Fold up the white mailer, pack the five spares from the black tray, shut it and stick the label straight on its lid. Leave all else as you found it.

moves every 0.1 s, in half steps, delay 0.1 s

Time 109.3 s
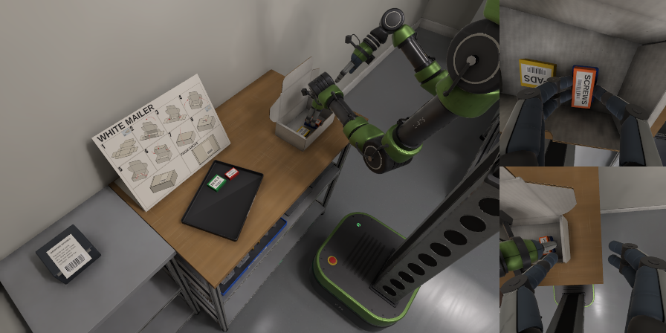C552 R594683508471593523564501576075t500453646i512546647m488546647e675666452 L567723486491599505555501584027t500522645i512478646m488478646e595663389

hold
hold
Lt500501500i500498500m500499500
L501492498t500501500m500499500
L499460497t500501500
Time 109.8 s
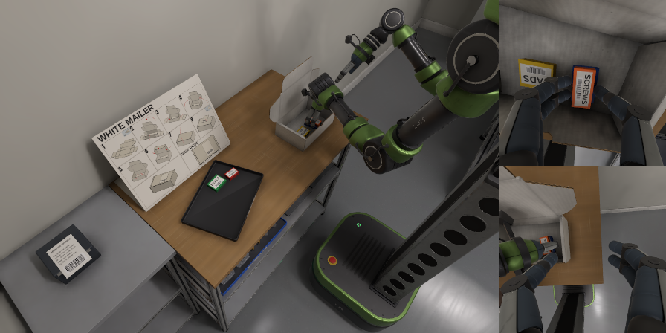C552 R594683508471593523564501576075t500453646i512546647m488546647e675666452 L567724486491599505555500584033t500525645i512475647m488475646e595663388

L498426492
L485400474t500501500
L467394454
L445416429
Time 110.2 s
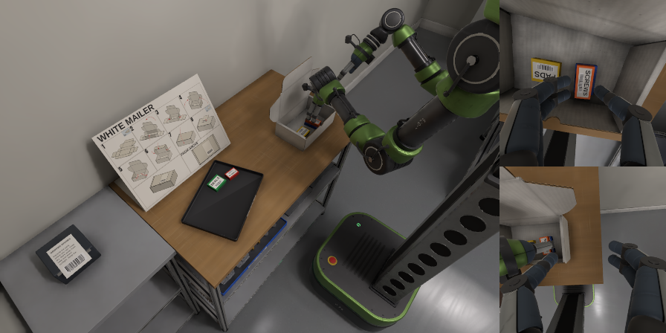C552 R594683508471593523564501576075t500453646i512546647m488546647e675666452 L567715485491599505555500583035t500526645i512474647m488475646e596663387

L426444410
L414470396
L407484391
L406492389
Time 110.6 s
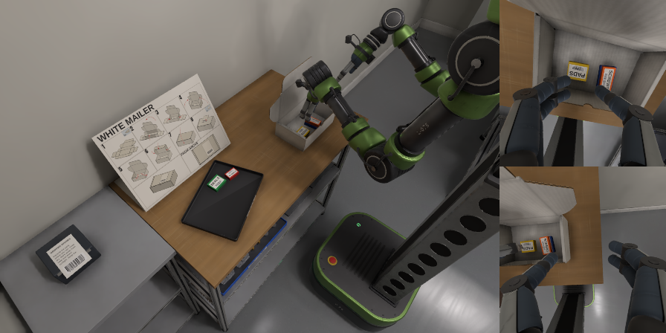C552 R594683508471593523564501576075t500453646i512546647m488546647e675666452 L556703472491599506555500584035t500527645i512474647m488475646e595664382

L406494389
L405496390
L405496395t500505500i500495500m500495500
L409500404497490501500t500513500i500487500m500487500
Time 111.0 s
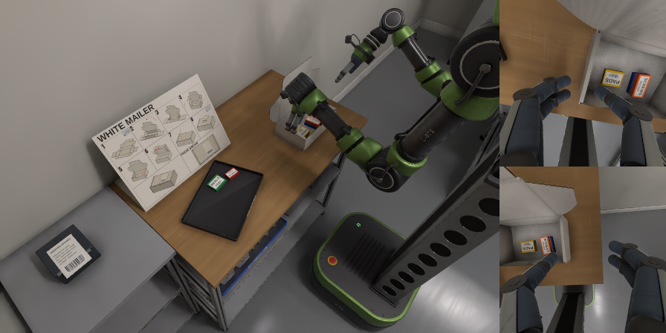C552 R594683508471593523564501576075t500453646i512546647m488546647e675666452 L541702454492599506555500583035t500527645i512474647m488475646e595665376

L414502419497480501500
L423506434498468499500
L430508446500458500500
L434510455500452500500
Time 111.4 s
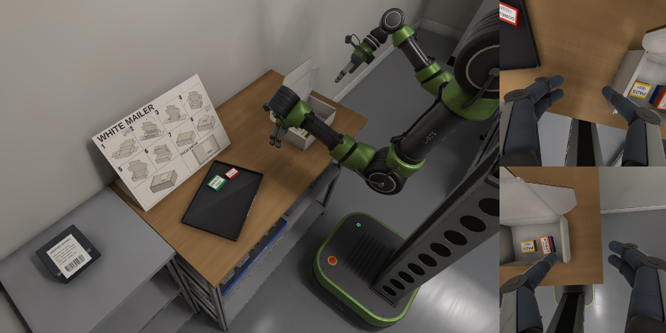C552 R593683508471593523564501576075t500453646i512546647m488546647e675666452 L526703440492600505548500588059t500538645i512463647m488463646e593665374

L436510459499450502500
L434510462499448502500
L434512462500448500500
L434512462500448500500
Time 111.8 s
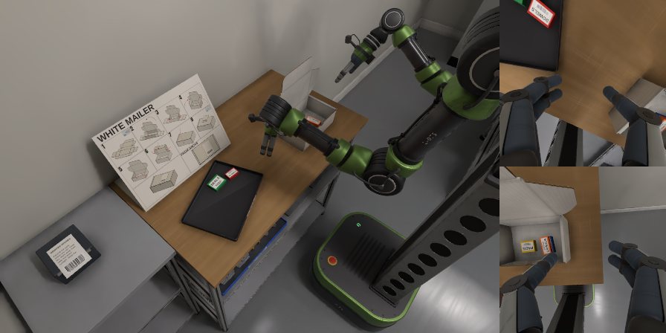C552 R594683508471593523564501576075t500453646i512546647m488546647e675666452 L515705433491600502522500598061t500539645i512462647m488462646e591665374

L434514462500450500500
L433512464500450500500
L433512464500450500500
L433512464500450500500
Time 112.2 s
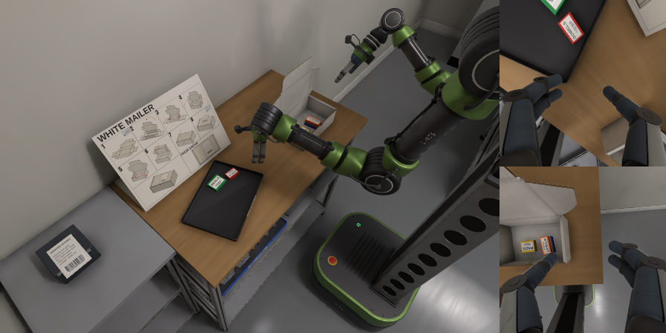C552 R593683508471593523564501576075t500453646i512546647m488546647e675666452 L504707427492600500493500600061t500539645i512462647m488462646e588664374

L434514462499448502500
L433512464499448502500
L434512462499448502500
L433512464500450500500
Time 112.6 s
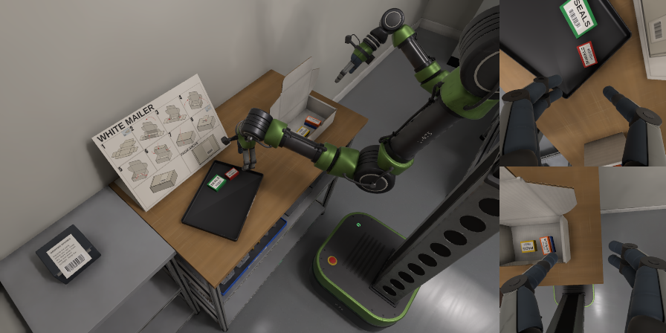C552 R593683508471593523564501576075t500453646i512546647m488546647e675666452 L493709421493600497465500594061t500539645i512462647m488462646e584663375

L434512462502450501500
L434512462502450501500
L434512462499450502500
L433512464499450502500
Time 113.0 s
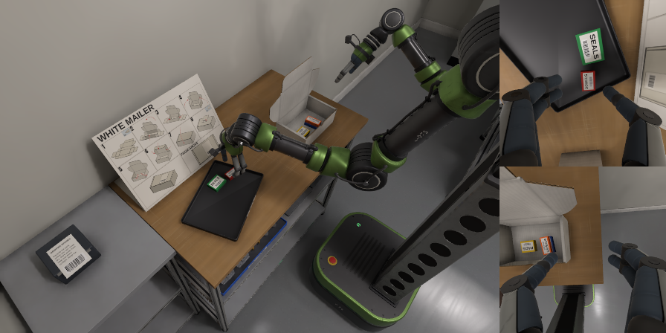C552 R593683508471593523564501576075t500453646i512546647m488546647e675666452 L482712415495600496440500580061t500539645i512462647m488462646e578661375

L436510466500452500500
L456506476500464500500
hold
L493500493
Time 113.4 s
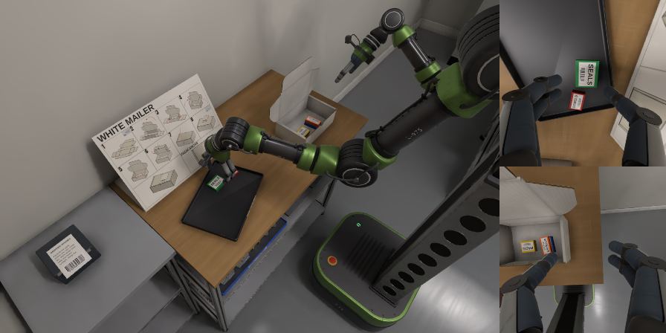C552 R593683508471593523564501576075t500453646i512546647m488546647e675666451 L472714409497600494421501561061t500539645i512462647m488462646e571659377

hold
hold
hold
L502530501
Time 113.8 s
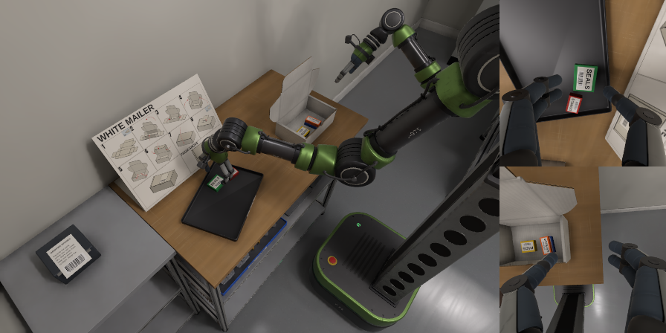C552 R593683508471593523564501576075t500453646i512546647m488546647e675666451 L471714409497600494419501558061t500539645i512462647m488462646e570659377

L500560500
L503574499
L501566498t500496500i500504500m500504500
L500542500t500495500i500505500m500505500
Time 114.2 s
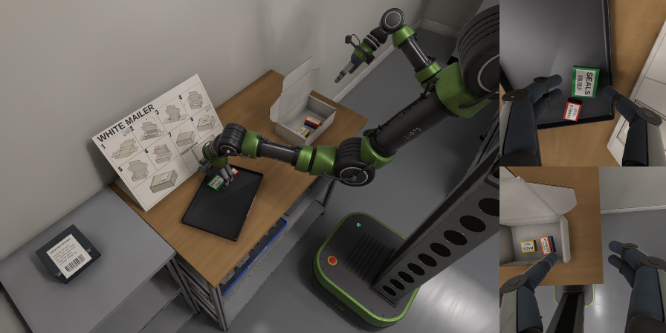C552 R593683508471593523564501576075t500453646i512546647m488546647e675666451 L471721409497600494419501558061t500539645i512462647m488462646e569658377

L498522503i500505500
L498506503t500499500i500501500m500500501
Lt500496500i500503500m500503500
Lt500491499i500507499m500507499
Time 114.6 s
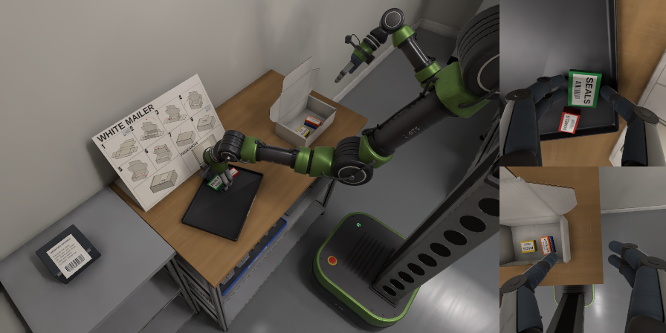C552 R593683508471593523564501576075t500453646i512546647m488546647e675666451 L470727409496600494419501558052t500535645i512466647m488466646e568658377

hold
Lt500488497i500510498m500510498
Lt500489497i500509498m500509498
Lt500490498m500509499
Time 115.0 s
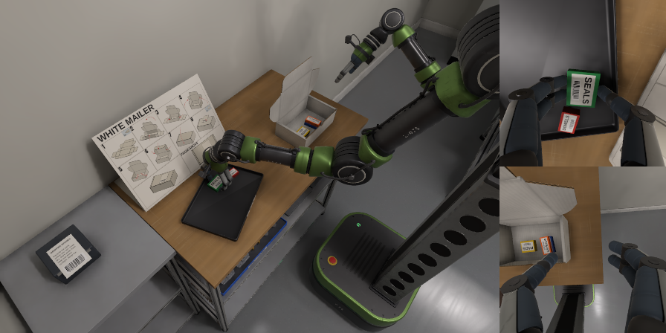C552 R593683508471593523564501576075t500453646i512546647m488546647e675666451 L470727409496600494419501558042t500529644i512470646m488470646e568658377

L503492499t500490498i500510498m500510499
L504462500
L510432504500502500500t500489498m500510498
L523418509499512502500
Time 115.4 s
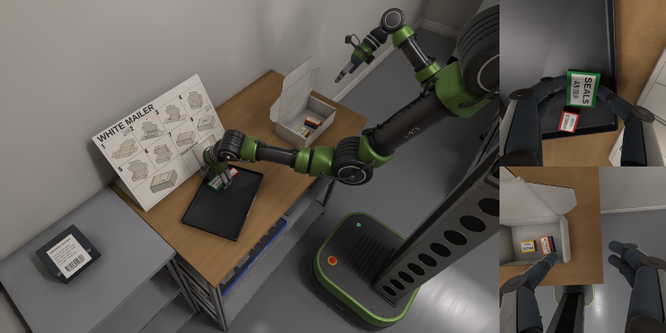C552 R593683508471593523564501576075t500453646i512546647m488546647e675666451 L470726409496600494419501558040t500528644i512471646m488471646e569658377

L536424517499524502500
L549444523500536500500
L556462527500544500500
L561474530500548500500
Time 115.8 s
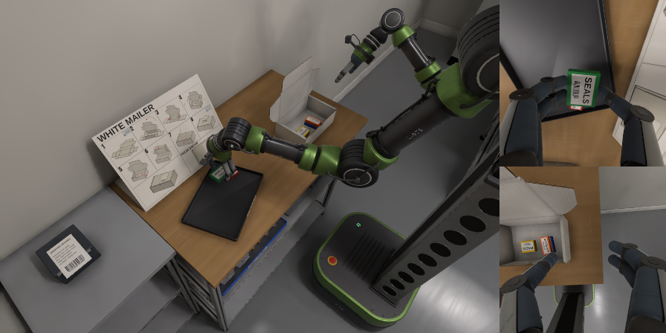C552 R593683508471593523565501576075t500453646i512546647m488546647e675666451 L474714411495600494425500567040t500528645i512471646m488471646e573660376

L565482532500548500500
L567484532500548500500
L569486533500548500500
L569486533500550500500
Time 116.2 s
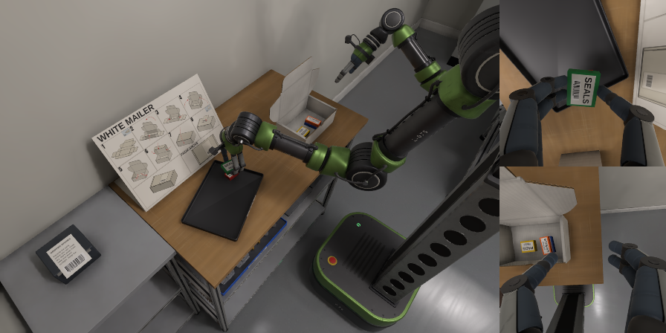C552 R593683508471593523565501576075t500453646i512546647m488546647e675666452 L484710417493600495446500584040t500528645i512471646m488471646e579662375

L569486533500550500500
L569486533500550500500
L568486535502548501500
L568486535500548500500
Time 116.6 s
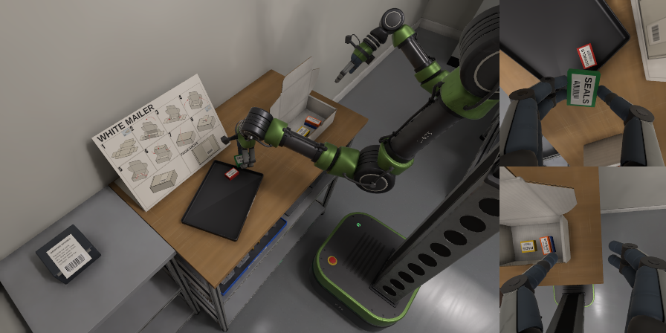C552 R593683508471593523564501576075t500453646i512546647m488546647e675666452 L495708422491600497471500596040t500528645i512471646m488471646e585663374

L568486535501548498500
L569484533500550500500
L569486533500550500500
L569486533500550500500
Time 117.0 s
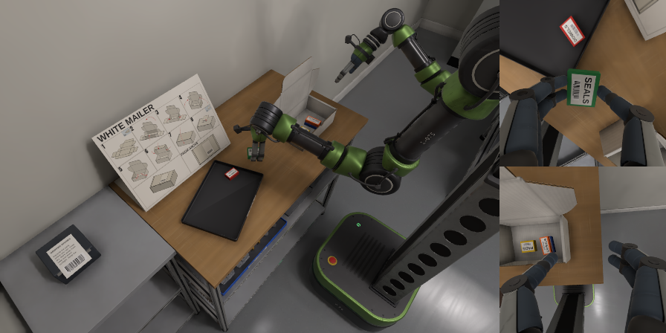C552 R593683508471593523565501576075t500453646i512546647m488546647e675666452 L506706428490600500498500600040t500528645i512471646m488471646e589664374

L569486533500548500500
L569486533501548498500
L568486535500550500500
L564488537500550500500
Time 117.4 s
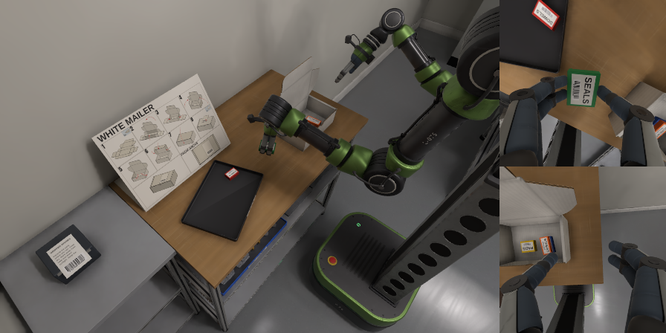C552 R594683508471593523565501576075t500453646i512546647m488546647e675666452 L517704434490599502526500597040t500528645i512471646m488471646e592665374

L564490541500548500500
L573492554500536500500
L580494568501524498500
L590500583501514498500
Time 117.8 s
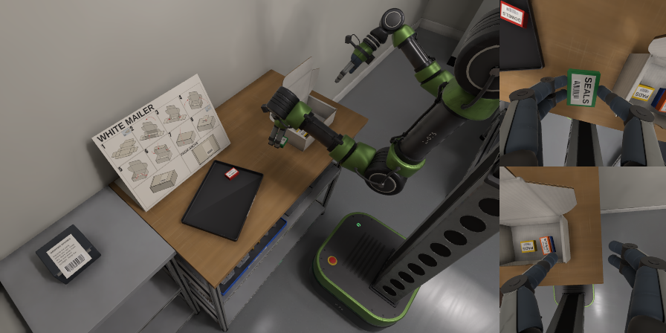C552 R593683508471593523565501576075t500453646i512546647m488546647e675666452 L527703441490599505550501587040t500528645i512471646m488471646e593665374

L592502594
L593506601
L589506604
L585506599
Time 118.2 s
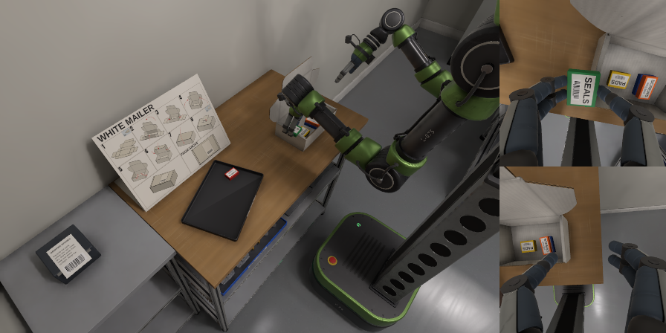C552 R594683508471593523565501576075t500453646i512546647m488546647e675666452 L542703456491599505555501583040t500528645i512471646m488471646e595665377

L577506589
L554504561
hold
L513500510
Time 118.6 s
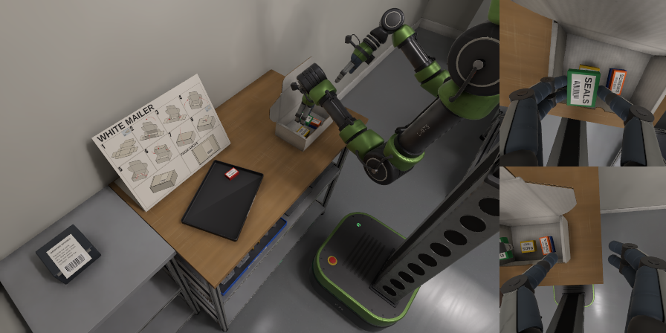C552 R594683508471593523565501576075t500453646i512546647m488546647e675666452 L554704471491600505555501583040t500528645i512471646m488471646e595664382

hold
hold
hold
L501532498
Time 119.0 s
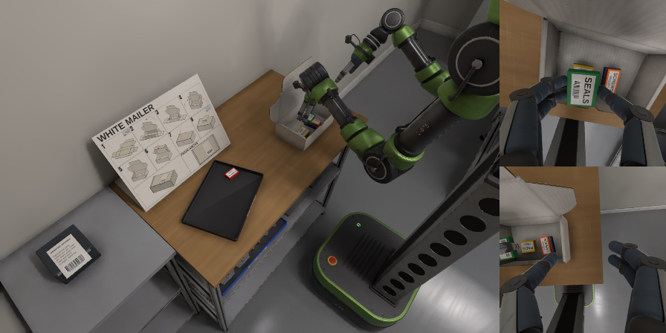C552 R594683508471593523564501576075t500453646i512546647m488546647e675666452 L555704473492599505555500583040t500528645i512471646m488471646e595664382

L501564498
L501586498
L499586497
L500572496
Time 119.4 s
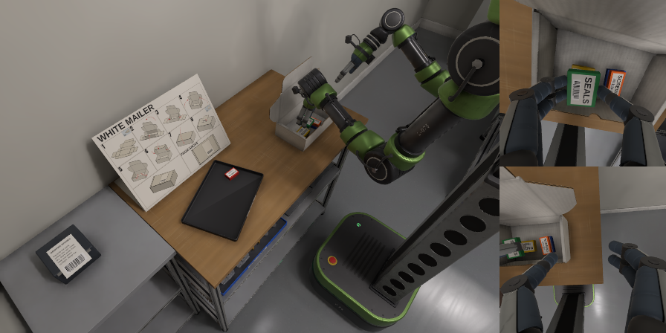C552 R594683508471593523565501576075t500453646i512546647m488546647e675666452 L555712473492600505555500583040t500528645i512471646m488471646e595664381

L500556496t500492498i500507499m500507498
L502534497t500497500i500502500m500503500
L501518498t500501500i500499500m500499500
Lt500502500i500498500m500498500
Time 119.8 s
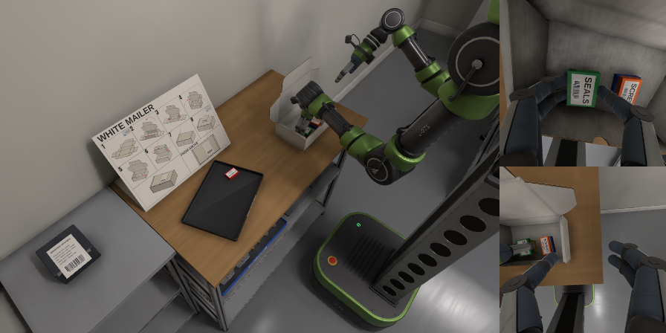C552 R594683508471593523564501576075t500453646i512546647m488546647e675666452 L555723472492600505555500583041t500529645i512471646m488471646e596664381

Lt500503500i500497500m500497500
hold
Li500499500
Lt500502500m500499500
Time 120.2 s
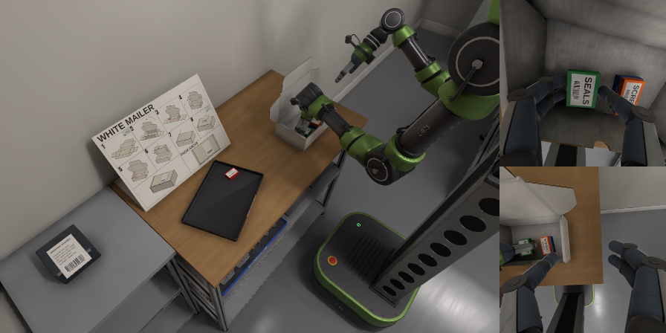C552 R594683508471593523564501576075t500453646i512546647m488546647e675666452 L555724472492599505555500583047t500532645i512468646m488468646e596664381

L501492498i500499500m500499500
L502462497
L500430493t500501500
L489402479
L475396461
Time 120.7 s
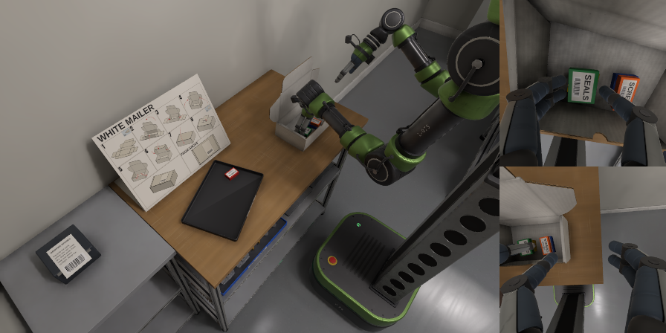C552 R594683508471593523564501576075t500453646i512546647m488546647e675666452 L555719472492599506555500583049t500533645i512467646m488467646e596664381

L453414436
L435440415
L420466402
L413482397
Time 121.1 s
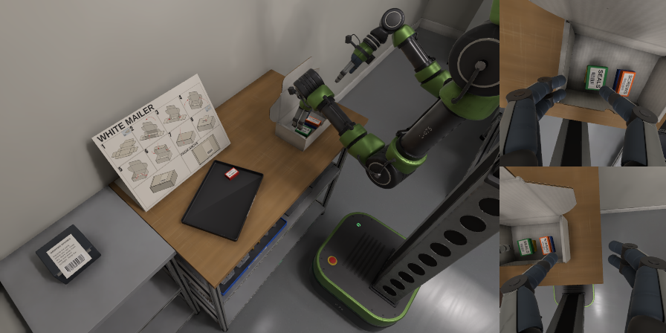C552 R594683508471593523564501576075t500453646i512546647m488546647e675666452 L549705464491599506555500583049t500534645i512467646m488467646e596665378

L408492397
L407498403497498501500m500501500
L416502418497486501500
L428504437497474501500
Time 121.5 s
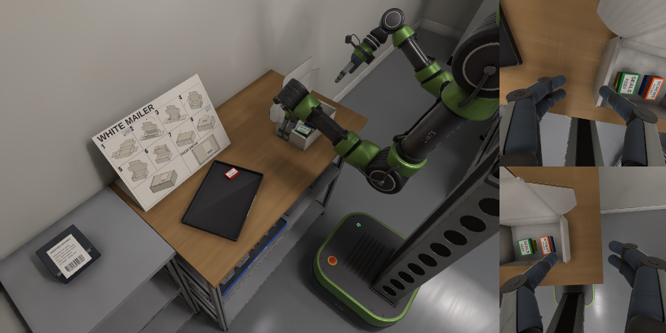C552 R594683508471593523564501576075t500453646i512546647m488546647e675666452 L534702447492599506555499583049t500534645i512467646m488467646e594665375

L440508452498462499500
L444508461500456500500
L445510467500452500500
L446510469499452502500
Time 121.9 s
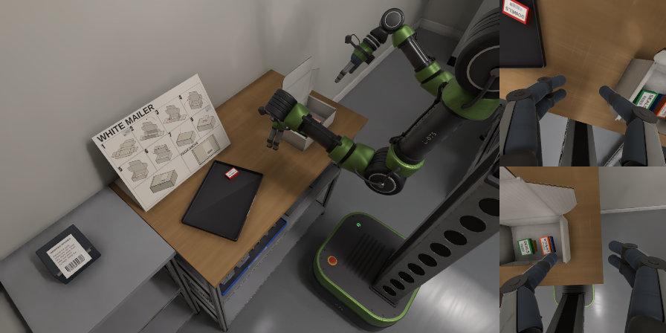C552 R593683508471593523564501576075t500453646i512546647m488546647e675666452 L523704438492600504540500592049t500534645i512467646m488468646e592665374

L447512472500452500500
L445514471500452500500
L446514474500452500500
L444514473500452500500
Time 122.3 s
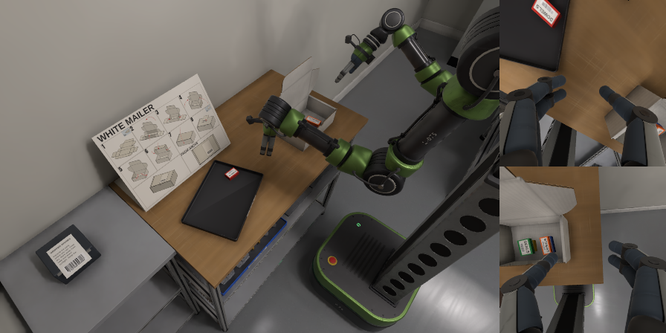C552 R594683508471593523564501576075t500453646i512546647m488546647e675666452 L514706434492600501514500599049t500534645i512467646m488468646e591664374

L446514474500452500500
L444514473499452502500
L446514474499452502500
L446514474500452500500
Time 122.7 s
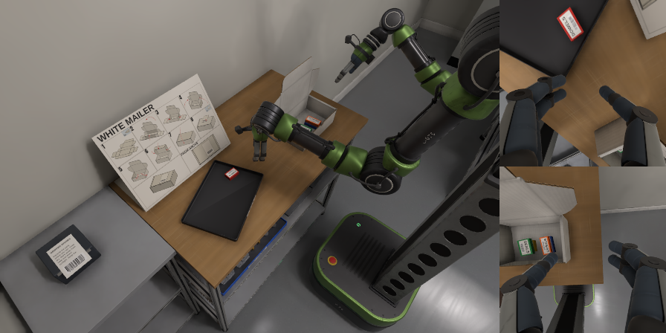C552 R593683508471593523564501576075t500453646i512546647m488546647e675666452 L505708429492600499486500599049t500534645i512467646m488468646e589664374

L444514473502452501500
L444512473502452501500
L443512474500452500500
L444514473500450500500
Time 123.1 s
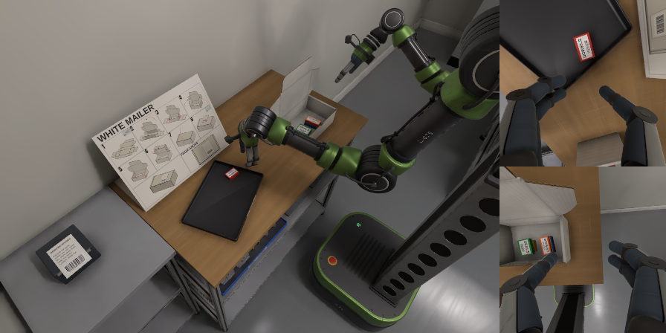C552 R593683508471593523564501576075t500453646i512546647m488546647e675666452 L496711425493600497460500592049t500534645i512467646m488468646e585663375

L444514473500450500500
L447512475499454502500
L464508483499468502500
L480502490
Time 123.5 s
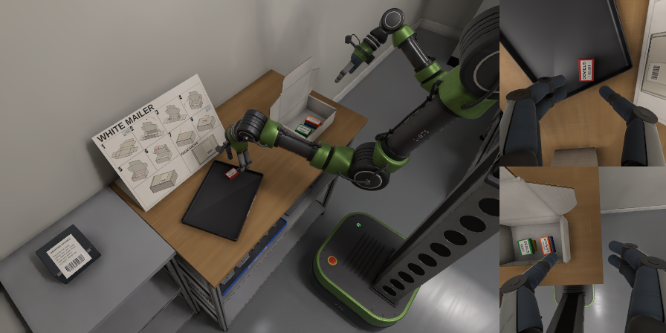C552 R593683508471593523564501576075t500453646i512546647m488546647e675666452 L486714420495600495437501577049t500534645i512467646m488468646e580662376

hold
hold
hold
hold
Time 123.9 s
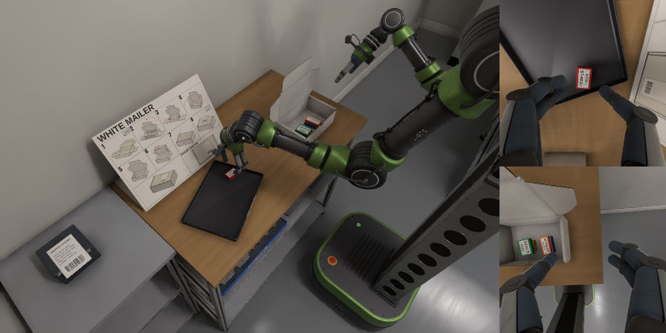C552 R593683508471593523564501576075t500453646i512546647m488546647e675666451 L484714419495600495431500572049t500534645i512467646m488468646e579662377

L501530498
L501560498500498500500
L501576498
L501568498
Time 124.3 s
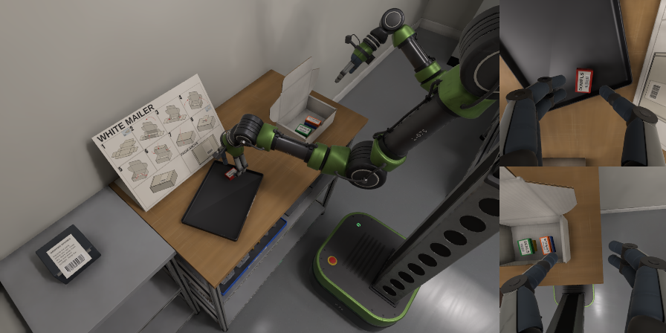C552 R594683508471593523564501576075t500453646i512546647m488546647e675666451 L484720419495600494431501572049t500534645i512467646m488468646e579662377

L501544498
hold
L503506499
Lt500497500i500504500m500504500
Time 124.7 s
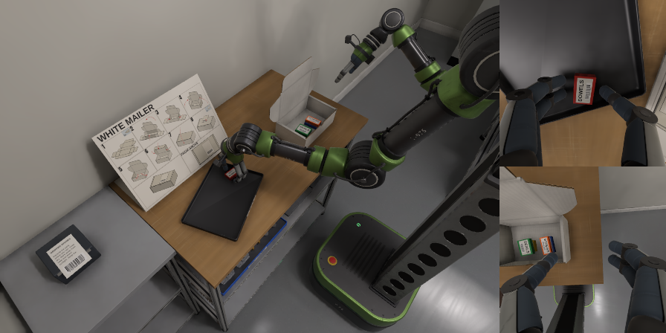C552 R593683508471593523564501576075t500453646i512546647m488546647e675666452 L483727419495600494430501572049t500534645i512467646m488468646e578661377

Lt500489500i500511500m500512500
Li500512500
Lt500489500i500511500m500512500
Lt500498500i500501500m500501500
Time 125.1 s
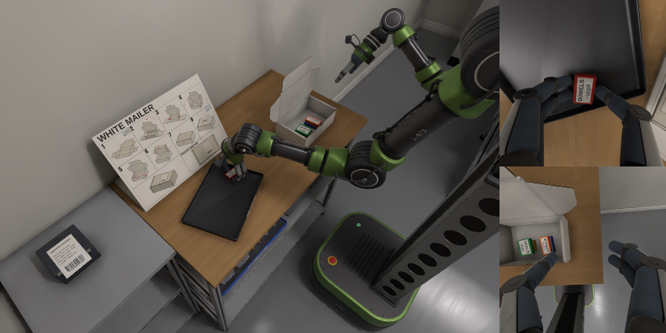C552 R594683508471593523564501576075t500453646i512546647m488546647e675666451 L484727419495600495430501572030t500524645i512477646m488477646e578661377

Lt500495499i500503499m500504499
Lt500490496i500507497m500507497
Lt500488496i500509497m500509497
L501494498t500488496i500509497m500510497
L504464500t500489497i500509498
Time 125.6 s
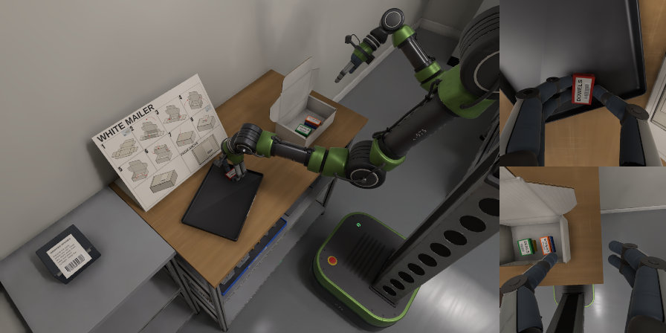C552 R593683508471593523564501576075t500453646i512546647m488546647e675666452 L484727419495600495430501572026t500521644i512479646m488479646e578661377

L507432504500502500500
L518418509500512500500
L531424514500522500500
L542444516500534500500
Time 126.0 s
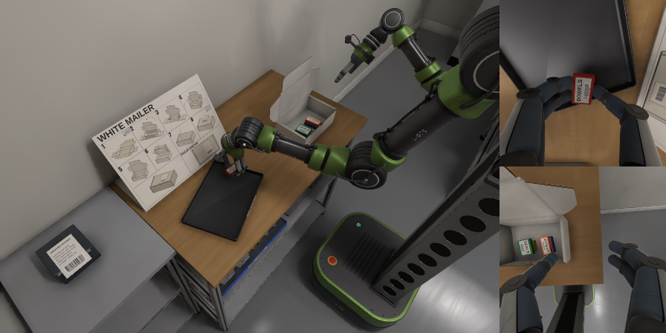C552 R593683508471593523565501576075t500453646i512546647m488546647e675666452 L484719420495600495432500573025t500521645i512479646m488479646e579662377

L547460519500542500500
L552472522500546500500
L555478524500548500500
L558482524500548500500
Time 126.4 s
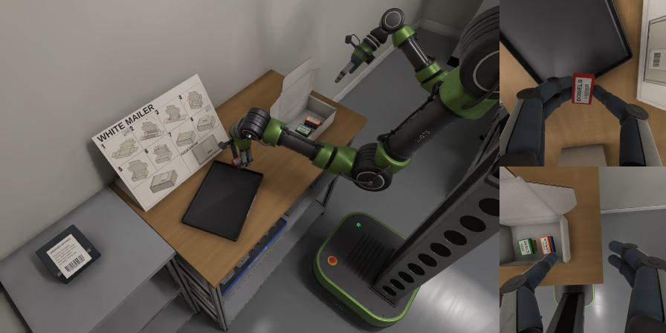C552 R594683508471593523565501576075t500453646i512546647m488546647e675666451 L491712423493600496448500586025t500521645i512479646m488479646e583663376

L558484524502548501500
L561484523502548501500
L560484525502548501500
L560484525500548500500
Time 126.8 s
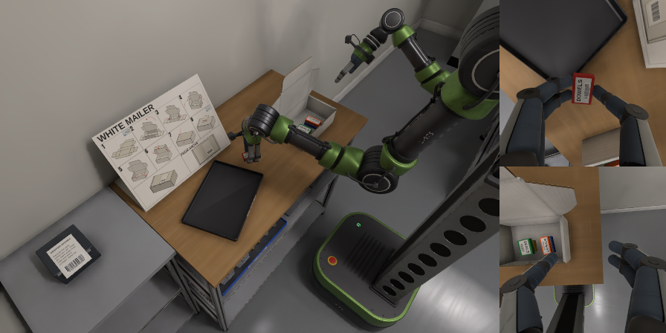C552 R593683508471593523564501576075t500453646i512546647m488546647e675666452 L500709427492600498473500596025t500521645i512479646m488479646e587664374

L560486525500550500500
L558484524500550500500
L560484525500548500500
L558484524500548500500
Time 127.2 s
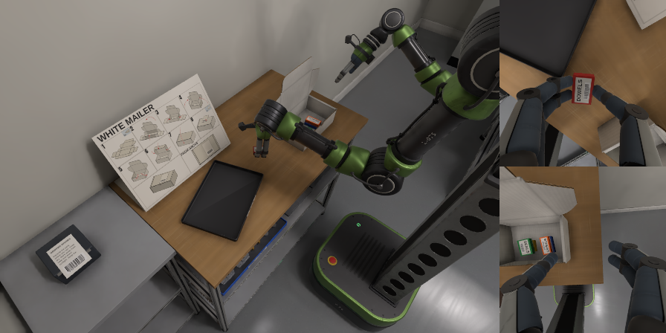C552 R593683508471593523564501576075t500453646i512546647m488546647e675666452 L510707432491600500501500600025t500521645i512479646m488479646e590664374

L560484525500548500500
L557484526500548500500
L559486527500548500500
L555488529500548500500
